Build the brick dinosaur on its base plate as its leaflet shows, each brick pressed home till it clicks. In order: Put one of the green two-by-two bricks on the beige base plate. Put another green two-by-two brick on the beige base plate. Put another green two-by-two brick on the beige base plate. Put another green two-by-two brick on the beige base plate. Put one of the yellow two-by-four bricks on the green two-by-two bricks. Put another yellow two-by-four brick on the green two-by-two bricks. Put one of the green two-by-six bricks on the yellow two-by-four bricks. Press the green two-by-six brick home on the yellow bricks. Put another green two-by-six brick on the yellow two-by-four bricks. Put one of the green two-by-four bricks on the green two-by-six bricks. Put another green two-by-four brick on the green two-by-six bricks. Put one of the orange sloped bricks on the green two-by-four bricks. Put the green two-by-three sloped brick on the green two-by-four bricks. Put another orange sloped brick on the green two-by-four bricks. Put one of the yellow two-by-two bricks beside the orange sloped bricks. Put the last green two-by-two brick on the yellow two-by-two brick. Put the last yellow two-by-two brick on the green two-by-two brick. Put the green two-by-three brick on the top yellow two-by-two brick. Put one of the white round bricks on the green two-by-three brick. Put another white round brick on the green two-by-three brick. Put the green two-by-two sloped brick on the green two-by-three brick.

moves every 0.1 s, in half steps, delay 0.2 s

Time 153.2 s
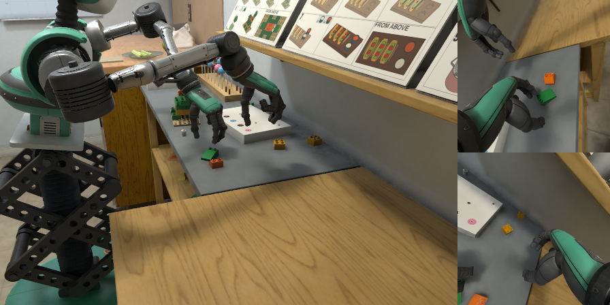C523 R517575480500600500595500531052t515513624i523580625m507580625r490541566l478539560e429540419 L482596505501600499416501554052t515487625i523420626m506420626r490460566l479461560e434525594

L502502496
hold
hold
hold
L506506501500496500500t500494500i500505500m500505500
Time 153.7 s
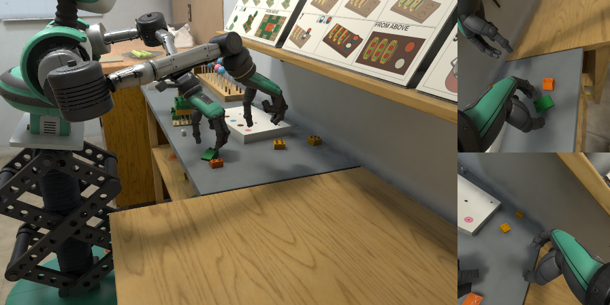C523 R518575478500600500595500532052t515513624i523580625m507580625r490541566l478539560e429540419 L484598499500600500413500550052t515487625i523420626m506420626r490460566l479461560e435530590

L511516498500494500500e502522496
L511524498t500494500i500505500m500505500e505540497
L506528498500496500500t500495500i500506500m500505500e504546502
L503524501t500496500i500506500m500505500e504540502
L500518500t500496500i500506500m500505500e502530503
L500510500t500496500i500506500m500506500
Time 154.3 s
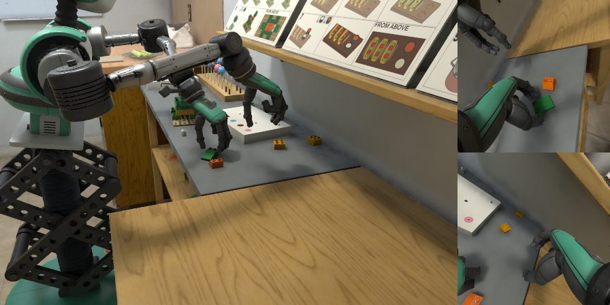C523 R518575478500600500595500532052t515513624i523580625m507580625r490541566l478539560e429539419 L486603499500600500412500547039t515480625i523426626m506426626r490460566l479461560e436536589

Lt500495500i500506500m500505500
Lt499498500i500506500m500506500
L498496501500502500500t500492498i500504498m500504498r500500499
L499476506499508498500t502477493i499510497m500510496r500500497l500500498e499510517
L499456513499516498500t504463486i498516494m499515493l501500497e499522532
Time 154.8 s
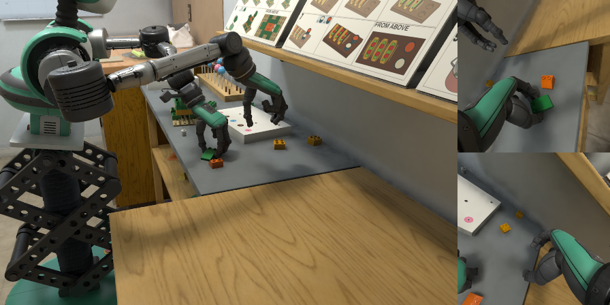C523 R518575478500600500595500532052t515513624i523580625m507580625r490541566l478539560e429540419 L486605499500600500411500547029t515477625i524434626m506433626r490460566l479461560e436540589

L497468525498532501500t504461483i497519493m499517492r500500497e496542550
L495494537500548500500t504461484i497520493m499519492r500500497l501499497e494556556
L495508544500556500500i497521493r500500497
L493506545500560500500t504462484r500500497l500500498
L491502546500562500500r500500497l500500498
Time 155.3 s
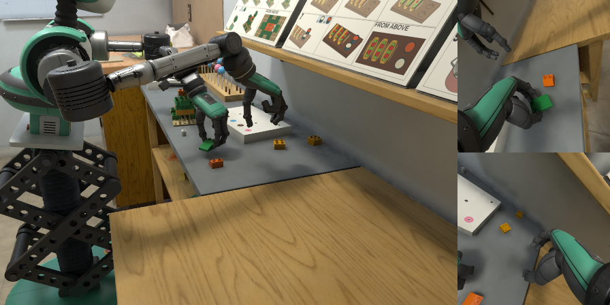C523 R518575478500600500595500532052t515513624i523580625m507580625r490540566l478539560e429540419 L485600502500600500420500560025t515474624i523434625m506434625r490460563l479461557e435547598

L490500544500562500500
L493498545497560499500r500499497l500499498
L492498543498560501500
L493500545500560500500e497508509
L490498544500562500500r500499499l500499498e499502503
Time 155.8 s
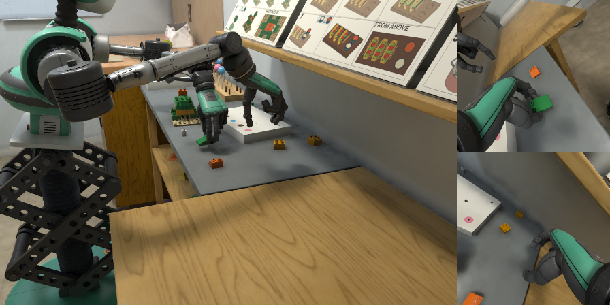C523 R518575478500600500595500532052t515513624i523580625m507580625r490541566l478539560e429539419 L483601515501600500466500594025t515474624i523434626m506434625r490460559l479460553e432554609

L491498546500562500500e500504496
L491498546500562500500e501506487
L492500543500560500500r500499499e505502482
L491500541500558500500
L492500536502550499500
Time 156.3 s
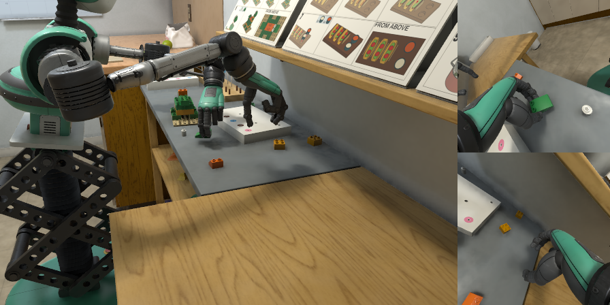C523 R518575478500600500595500532052t515513624i523580625m507580625r490541566l478539560e429539419 L481601526501600499518501598025t515474624i523434626m506434625r490459557l478458551e432556610

L495502529503540501500
L497514518503526501500
L498522508501514502500
L498524504
L498518501
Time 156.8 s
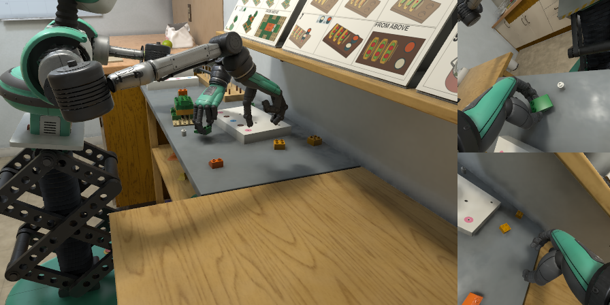C523 R518575478500600500595500532052t515513624i523580625m507580625r490541566l478539560e429540419 L479602534500600499555501584025t515474624i523434626m506434625r490458556l478458551e433556606

L500510500502500499500
hold
hold
hold
hold
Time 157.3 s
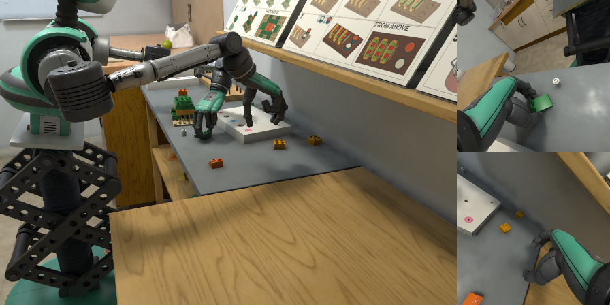C523 R518575478500600500595500532052t515513624i523580625m507580625r490541566l478539560e429540419 L479606535500600500557500582025t515474624i523434626m506434625r490458556l478458551e433558605

L497500499
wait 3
Lt502479494i499511497m500510496
Lt501500500i500501500m500501500
Lt500501500i500499500m500499500
Lt500501500i500498500m500498500
L500500500t500501500i500498500m500498500
Lt500502500i500497500m500497500
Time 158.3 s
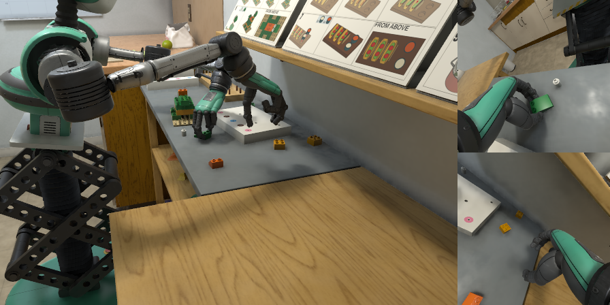C523 R518575478500600500595500532052t515513624i523580625m507580625r490541566l478539560e429540419 L479606535500600500557500582029t516477625i524433626m506433626r490458556l478458551e433558605

Lt500507500i500493500m500493500r500500503l500501503
Lt500511500i500488500m500488500r500501504
Lt500508500m500491500r500503505l501502506
Lr500501506l501501503
Ll500500502
Lr500499503l500500502
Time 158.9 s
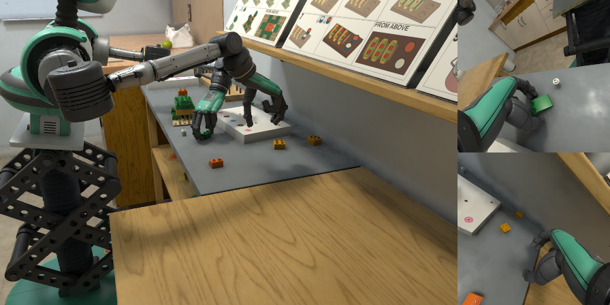C523 R518575478500600500595500532052t515513624i523580625m507580625r490541566l478539560e429540419 L479606535500600500557500582050t515486625i524421626m506421626r490459560l478460554e433558605

Lr500500502
Lt500499500
Ll500500502
Lr500500501
L498486501
L498462501
L491448513498488501500e496478534
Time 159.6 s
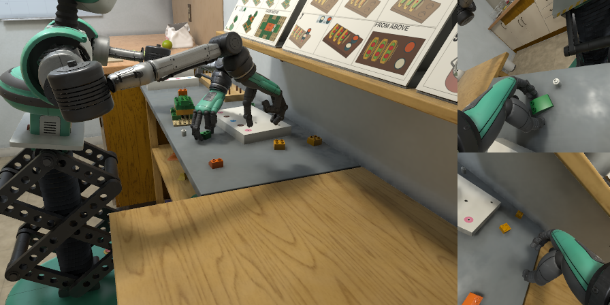C523 R518575478500600500595500532052t515513624i523580625m507580625r490541566l478539560e429540419 L479606535500600500557500582052t515487625i524419626m506420626r490460566l478460559e433558605

L477452531498464501500l501501500
L465468549497446502500
L466482558494440502500
L477490560494438502500
L487492561495438503500e438496592
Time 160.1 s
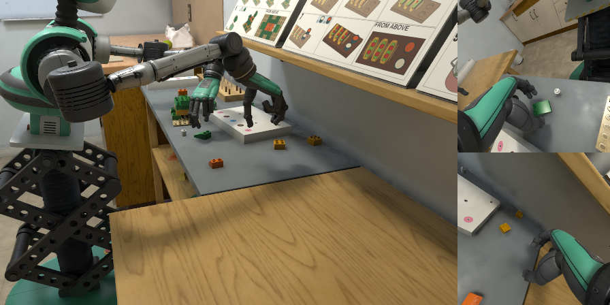C523 R518575478500600500595500532052t515513624i523580625m507580625r490541566l478539560e429540419 L475596539500600499538501592052t515487625i524419626m506420626r490460566l479461559e429555619

R492504510500496500500 L496492564497438502500
R479512530500490500500 L506494568496438500500
R459522558500482500500 L517496570496438500500
R442530583500472500500 L526496574496440500500
R430538598500466500500 L537496576494440499500
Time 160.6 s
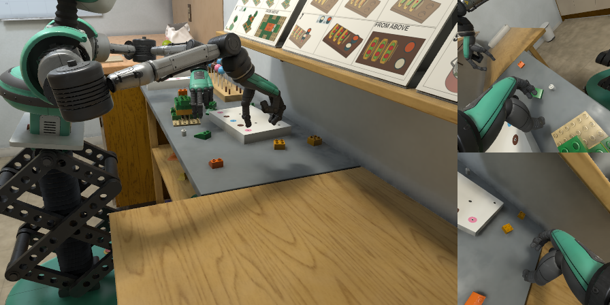C523 R516576480500600500594500535052t515513624i523580625m507580625r490541566l478539560e429540419 L472594555501600494484506599052t515487625i524419626m506420626r490460566l479461559e413555642

R426540603501464502500 L546500580496438498500e456486535
R424540604503464501500 L556504583496438498500e465486527
R424540604503464501500 L564504585496438498500e476490518
R424542604500464500500 L575504587498438497500e488494508
R427540601500466500500 L586504590498438497500e502496499
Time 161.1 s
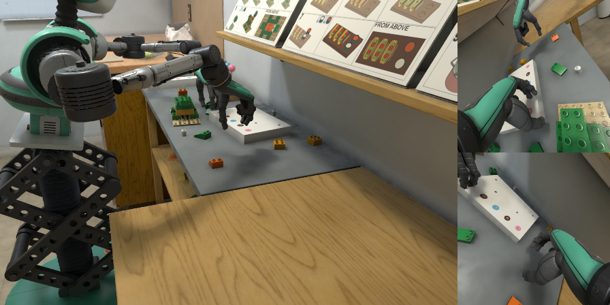C523 R500586504500600500581500559052t515513624i523580625m507580625r490541566l478539560e431541421 L482594575506599492436510576052t515487625i524419626m506420626r490460566l479461559e401553652

R434536590501468502500 L593506590500440496500e515498490
R448528571503476501500 L597510588500444496500e527500483
R463520550503482501500 L595510581501448502500
R476514532503488501500 L593512574503454512500
R488510518500494500500 L577514557505464518500
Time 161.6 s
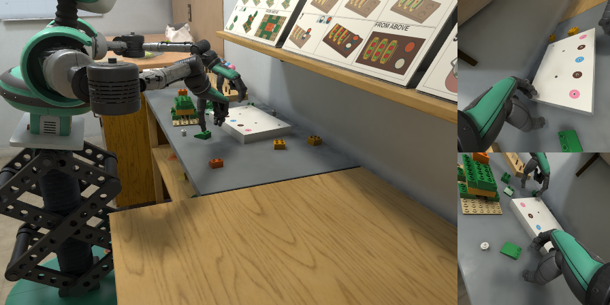C523 R483595528500600499561500579052t515513624i523580625m507580625r490541566l478539560e442541428 L504595598513599495407514533052t515487625i524419626m506420626r490460566l479461559e402552651

R494506506500498500500 L554516536505476518500
R498500501 L528512518504488514500
L510504505
hold
hold
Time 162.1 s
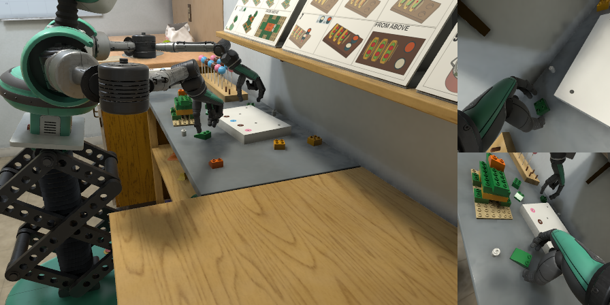C523 R479598532500600500556500583052t515513624i523580625m507580625r490541566l478539560e445541431 L520599612501600499400501506052t515487625i524419626m506420626r490460566l479461559e415551641

hold
R498516501500502500500t500505500i500495500m500496500
R495530503500506500500e506502506
R493534504t500505500i500495500m500496500
R495526503t500504500i500495500m500496500
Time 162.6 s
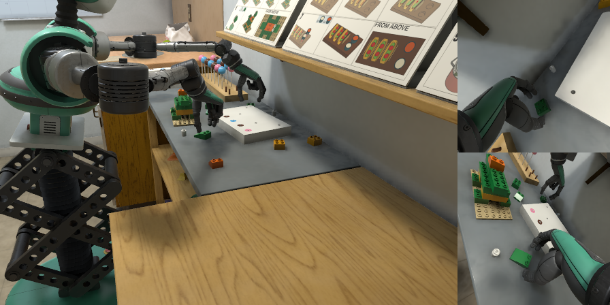C523 R479598532500600500557500582051t515514624i523580625m507580625r490541566l478539560e445541431 L520599612500600500400500506052t515487625i524419626m506420626r490460566l479461559e416551640

R497518499500502500500t500504500i500496500m500496500
Ri500496500m500496500
Rt499504500i500496500m500496500
Rt499504500i500496500m500496500
Ri500496500m500496500
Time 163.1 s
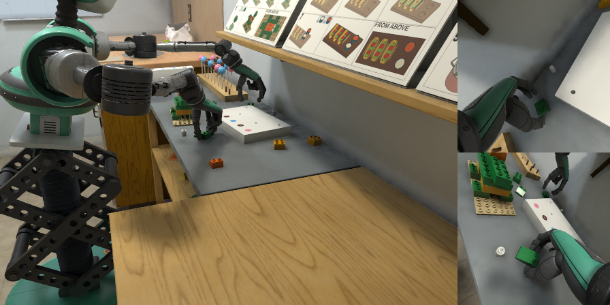C523 R479604533500600500559500581037t516520624i523572625m507573625r490540566l478539560e446542432 L520599612500600500400500506052t515487625i524419626m506420626r490460566l479461559e416551640

R499496503t500504500i500496500m500496500
R498478508500502500500t500499500i500498500m500496500
R494458520500506500500t501500500i500499500m500501500
R480442551500516500500t501515496i499494498m499495498r500500499l501501498
R469436582500526500500t503531490i498486496m499489496r500500497
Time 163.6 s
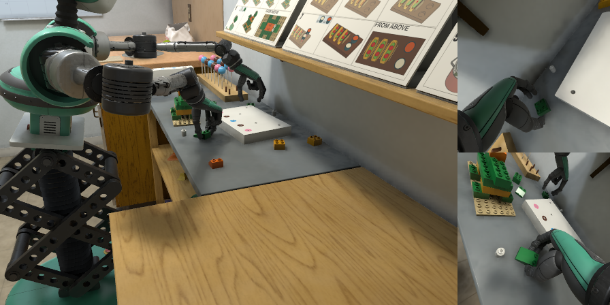C523 R479603534500600500560500580029t515523625i524567625m507568625r490540566l478539560e446542432 L520599612500600500400500506052t515487625i524419626m506420626r490460566l479461559e416551640

R462432600500532500500t504539484i498481493m499482492l501500497e574460604
R463432605499534498500t504536485r500500497l501500497
R460432604499534498500t504536485i498480493m499481492r500500497
R458436605500536500500l500500498
R459444610500536500500r500500497l500500498
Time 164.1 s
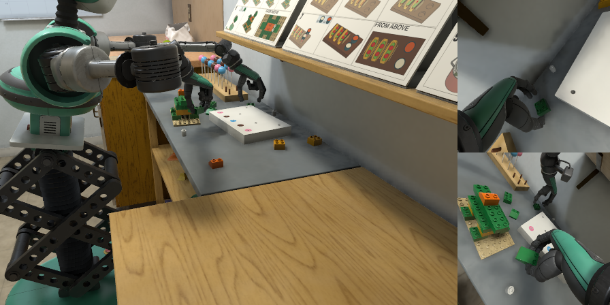C523 R472587553500600500576500565025t515527624i524566625m507567624r490540563l479539557e460534452 L520599612500600500400500506052t515487625i524419626m506420626r490460566l479461559e416551640

R458456613500538500500
R456472616502538499500r500500497l500501498e492466662
R456486616502538499500e476474656
R460502600502532499500
R467514578500526500500r499501498l500501498
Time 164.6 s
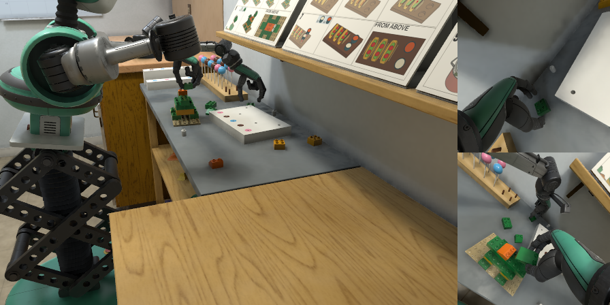C523 R462574581500600500593500537025t515526624i524566625m506567624r491540559l479540554e466524491 L520599612500600500400500506052t515487625i524419626m506420626r490460566l479461559e416551640

R481524548500516500500
R492528524502508499500
R497528507r500502499l500501499
R498524501
R497514499
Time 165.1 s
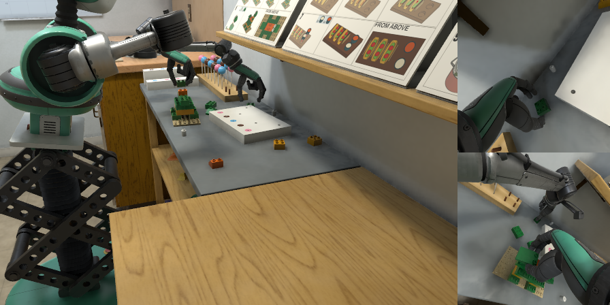C523 R455578599500600500598500518025t515526624i524566625m506567624r490541556l478541551e460524514 L520599612500600500400500506052t515487625i524419626m506420626r490460566l479461559e416551640

hold
hold
hold
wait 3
R502500496
R502500492501502497500
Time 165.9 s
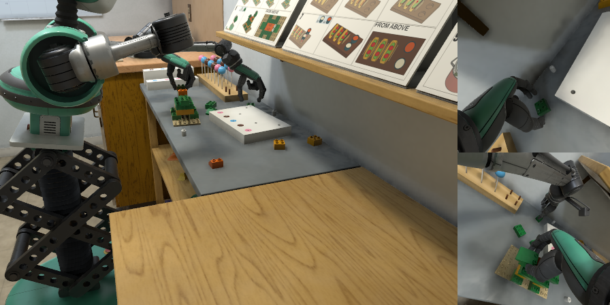C523 R455582599500600500598500518025t515526624i524566625m506567624r490543556l478542551e460525515 L520599612500600500400500506052t515487625i524419626m506420626r490460566l479461559e416551640

R502500492
R501500494
R502502496
R502506499
R503506501
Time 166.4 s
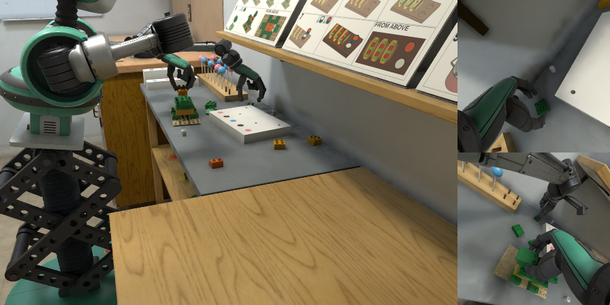C523 R455582597501600501598499517025t515526624i524566625m506567624r490543556l478542551e461525514 L520599612500600500400500506052t515487625i524419626m506420626r490460566l479461559e416551640

R503508501
R502506499
R502506499
hold
R500506500
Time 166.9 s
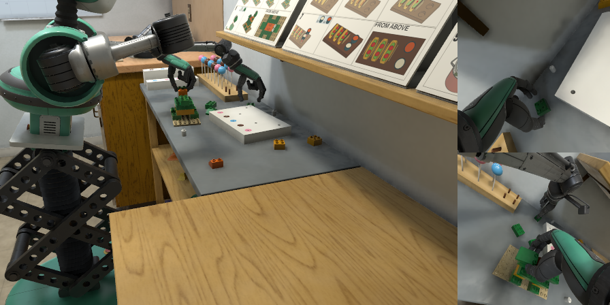C523 R456583597501600501599499517025t515526624i524566625m506566624r490543556l478542551e461526514 L520599612500600500400500506052t515487625i524419626m506420626r490460566l479461559e416551640

R498508501
R498512501
R498516501
R500522500
R500522500
R500522500
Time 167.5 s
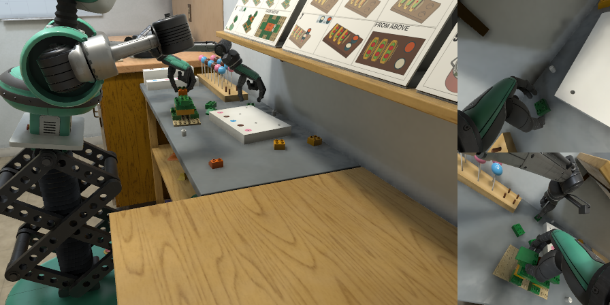C523 R456584597502600501599498517025t515526624i524566625m506567624r490543556l478542551e461526514 L520599612500600500400500506052t515487625i524419626m506420626r490460566l479461559e416551640

R500524500t505537484m499483493
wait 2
R500514500t502520494i499490497m500491497
R500508500t500500501i500499500m501500500
R500504500t500499500i500501500m500501500
R498500501t500499500i500502500m500501500
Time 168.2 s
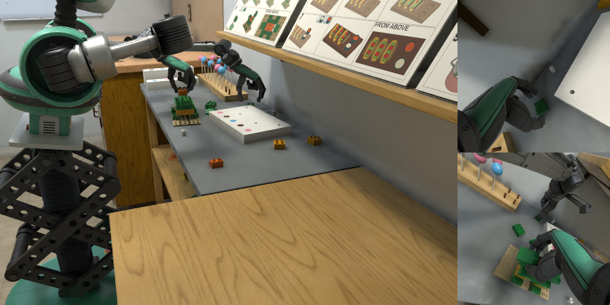C523 R456584598502600501599498517025t515526624i524566625m505567624r490543556l478542551e461526514 L520599612500600500400500506052t515487625i524419626m506420626r490460566l479461559e416551640

Rt500499499i500502500m500502500
R499492498t500498500i500503500m500502500
R501474497t501492500i500508500m500509500r500499504l500499503
R502454492500506500500t501490500i500511500m500512500r500499503
R510454467500526500500m500509500r500498507l501498506
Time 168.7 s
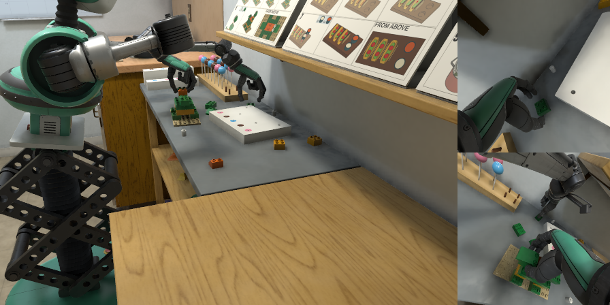C523 R456584598501600500599499517032t514523624i524569625m506570625r490543556l478542551e461526514 L520599612500600500400500506052t515487625i524419626m506420626r490460566l479461559e416551640

R519468438500546500500t500496500r500499504l500499503e498460475
R522488419500558500500l500500503e493444471 Le500500500
R524500416498562501500r500500502l500500502e489442472
R524512416498562501500r500500502e493460474
R526514414498562501500r500500502e496466467
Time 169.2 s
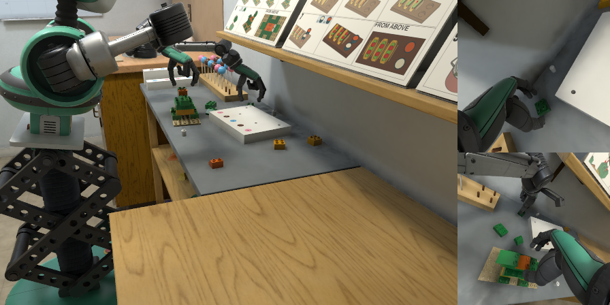C523 R459575587501600501600499491052t515513624i524580625m506580625r490541562l478540556e460518509 L520599612500600500400500506052t515487625i524419626m506420626r490460566l479461559e416551640

R525518413498562501500r500500502l501500501e498476468
R525518413498564501500e504490466
R526518414497564499500e502486466
R526518414497562499500l500499501e499482465
R524518416498562501500e495476463
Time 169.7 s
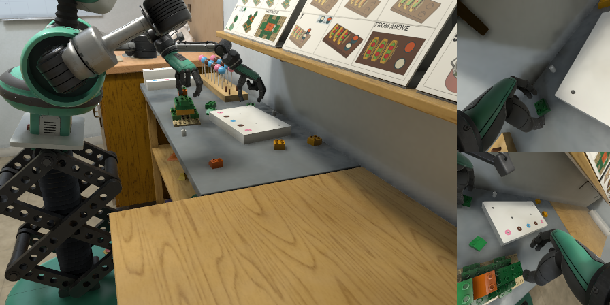C523 R464579566501600501580500440052t515513624i524580625m506580625r490541565l479540558e459510501 L520599612500600500400500506052t515487625i524419626m506420626r490460566l479461559e416551640

R523516414498562501500e496480460
R523518414498562501500r500500501e501492454
R525518413500562500500
R525516413500564500500
R523518414498562501500
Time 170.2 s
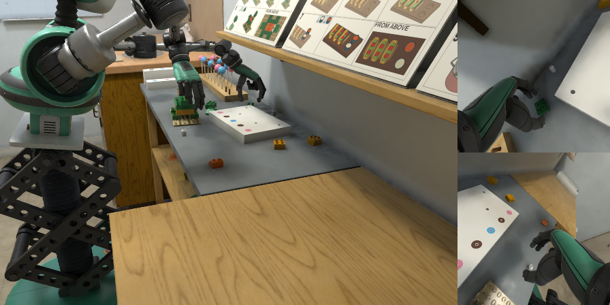C523 R470583546500600500543500410052t515513624i524580625m506580625r490541565l478539559e459506491 L520599612500600500400500506052t515487625i524419626m506420626r490460566l479461559e416551640

R522516417498562501500
R522516417498562501500
R524516416499562498500e496512438
R524518416499560498500e494520432
R524516416500560500500e492526429
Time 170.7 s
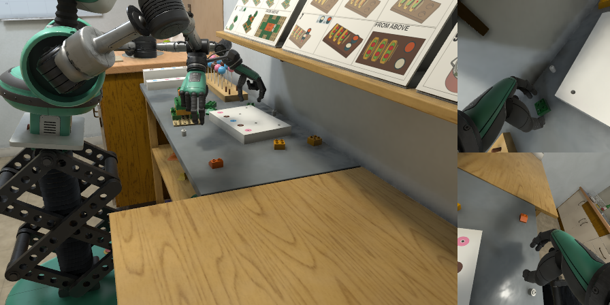C523 R476588523500600500483500401052t515513624i524580625m506580625r490541566l478539559e461510475 L520599612500600500400500506052t515487625i524419626m506420626r490460566l479461559e416551640

R521518415500560500500
R523516414500562500500
R521518415499562498500
R521516418499560498500
R520516423500556500500
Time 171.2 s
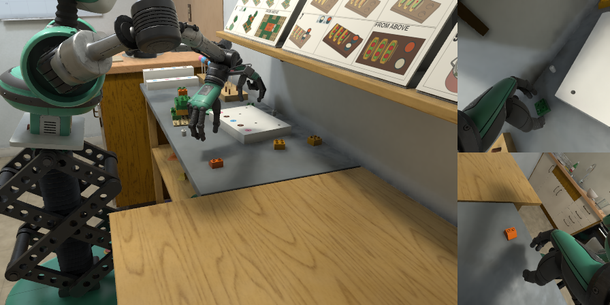C523 R482593501500600500435500424052t515513624i524580625m506580625r490541566l478539559e458516457 L520599612500600500400500506052t515487625i524419626m506420626r490460566l479461559e416551640

R518512439500544500500
R513510454498534501500e488530467
R508508469497522499500
R506508480499514498500
R503504491500506500500
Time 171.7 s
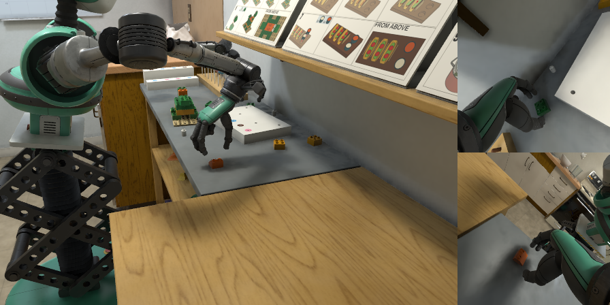C523 R487596484500600500409500459052t515513624i524580625m506580625r490541566l478539559e453523444 L520599612500600500400500506052t515487625i524419626m506420626r490460566l479461559e416551640

R501500497500504500500
hold
hold
hold
R498514501t500505500i500495500m501496500
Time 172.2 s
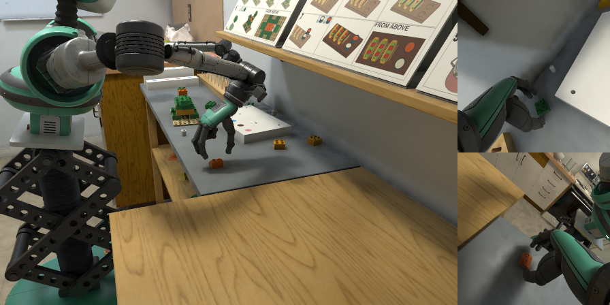C523 R488597481500600500406500466052t515513624i524580625m506580625r490541566l478539559e452525442 L520599612500600500400500506052t515487625i524419626m506420626r490460566l479461559e416551640

R496530500502502499500
R496536500t500505500i500495500m500496500
R497528499t500504500i500495500m500496500
R500514500t500504500i500495500m500496500
Ri500495500m500496500
R500500500t500503500i500495500m500496500
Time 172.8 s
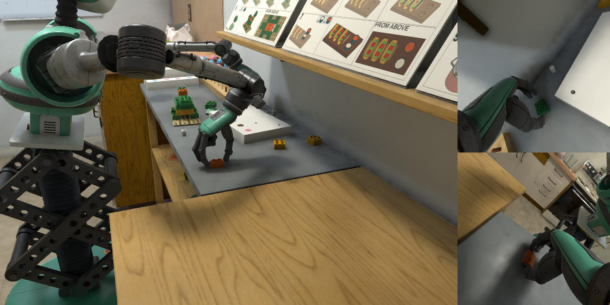C523 R487603481500600500406500467042t515518624i524574625m506576625r490541566l478539559e453527442 L520599612500600500400500506052t515487625i524419626m506420626r490460566l479461559e416551640

Rt500504500i500496500m500496500
Ri500495500m500496500
R498496501t500504500i500495500m500496501
R497482509500494500500t500499500i499500500m500496501e501504497
R494468520500484500500m500496500e503498501
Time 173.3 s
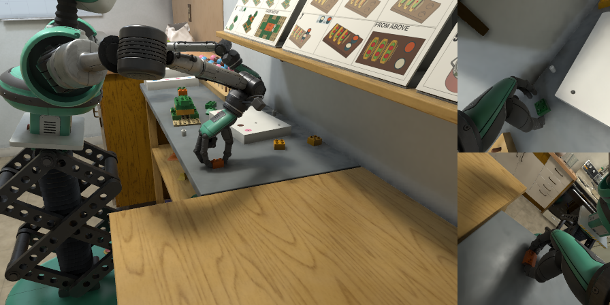C523 R487604481500600500406500467030t515523624i524567625m506569625r490541566l478539559e453527442 L520599612500600500400500506052t515487625i524419626m506420626r490460566l479461559e416551640

R488468541500464500500t501508499i499495499m500497499r500500499
R482472561500448500500t502525494i499487497m500492496r500500497l500500498
R476482573498438501500t503537486i498481494m499486493l501500497
R478482576498436501500t504539484i497480493m499483492r500500497e524472556
R478482576500436500500t504539483i497479492m499482492r500500497l501501497e521468558
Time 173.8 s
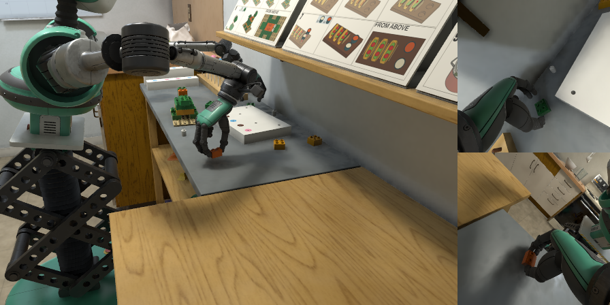C523 R486599487500600501413501451028t515523624i524566625m506566625r490541566l478539559e455525445 L520599612500600500400500506052t515487625i524419626m506420626r490460566l479461559e416551640

R477482575500436500500t505538484r500500497e518468562
R476480573500436500500r500500497l500501498
R476480573501438502500r500500497l500500498
R477482575501438502500
R479482575500436500500i496479492r500501497l500501498
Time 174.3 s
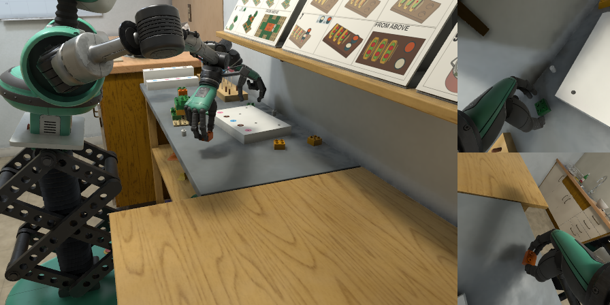C523 R479594508501600500457500410025t515525624i525565625m507566625r490541561l479540555e461518460 L520599612500600500400500506052t515487625i524419626m506420626r490460566l479461559e416550640

R478482573502436499500
R476482573502438499500e496468557
R476482573500438500500r499501499l500501499e493466559
R477482575500436500500e492472555
R477482575501436502500e494484547
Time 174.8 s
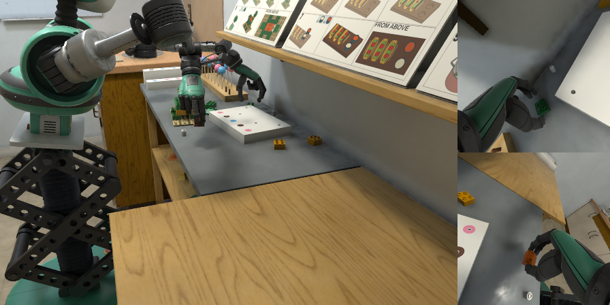C523 R474589527500600500512500401025t515525624i525565625m507566625r490541557l479541552e462513475 L520599612500600500400500506052t515487625i524419626m506420626r490460566l479461559e416551640

R478480573501436502500r500501499l500500499e492484543
R476482573500436500500
R476480573502436499500
R476482573502438499500
R478482573500438500500
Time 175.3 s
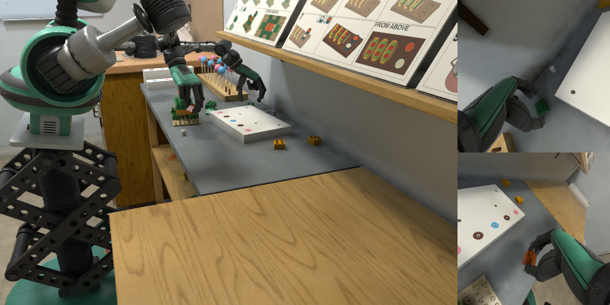C523 R468585545500600500564500423025t515525624i525565625m507566625r490543556l478542551e460508488 L520599612500600500400500506052t515487625i524419626m506420626r490460566l479461559e416551640

R477482575500436500500
R477482575501436502500
R477486572503436501500
R477490572503438501500t506538483i496478492
R479492563502444499500
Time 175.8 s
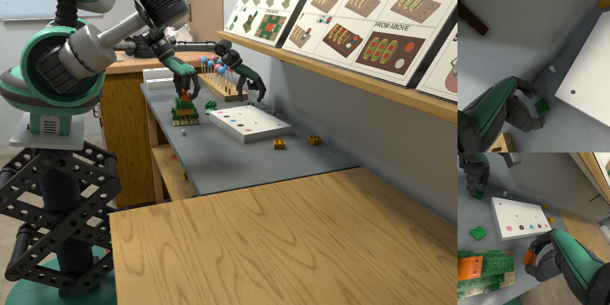C523 R462580564500600499595500469025t515525624i525565625m507566625r490543556l478542551e458506495 L520599612500600500400500506052t515487625i524419626m506420626r490460566l479461559e416551640

R482494554502454499500
R489502538502466499500e498500508
R493508526501478502500
R496512512501488502500
R498514504
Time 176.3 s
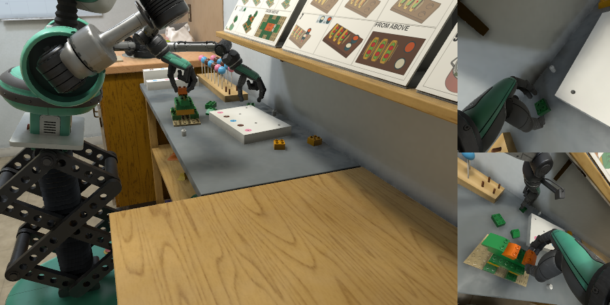C523 R458579579501600500599499513025t516526624i525565626m507566625r490543556l478542551e458506499 L520599612500600500400500506052t515487625i524419626m506420626r490460566l479461559e416551640

R500510500
hold
hold
hold
hold
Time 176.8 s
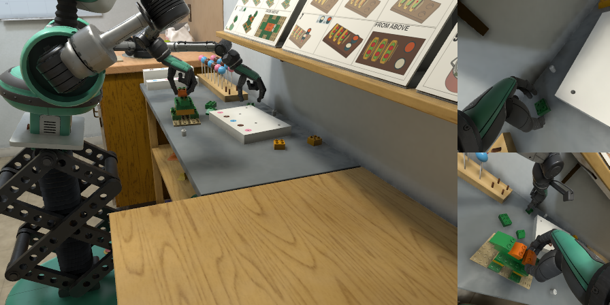C523 R457581581500600500598500519025t516526624i525565626m507566625r490543556l478542551e458507499 L520599612500600500400500506052t515487625i524419626m506420626r490460566l479461559e416551640

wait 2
R501498502508504502500
R503498505514506503500
R503500505513506501500
R503502505
R500504504
R502504503
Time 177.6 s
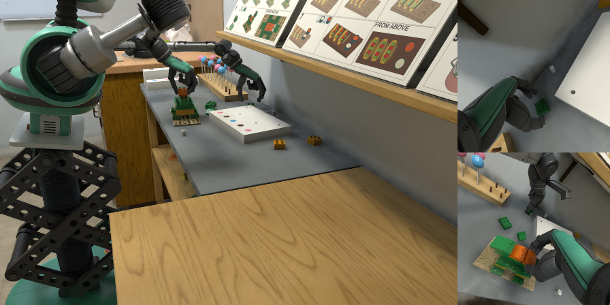C523 R458581582499600508599500515025t516526624i525565626m507566625r490543556l478542551e459508498 L520599612500600500400500506052t515487625i524419626m506420626r490460566l479461559e416551640

R501504502
R503506501
R502506499
R502508499
hold
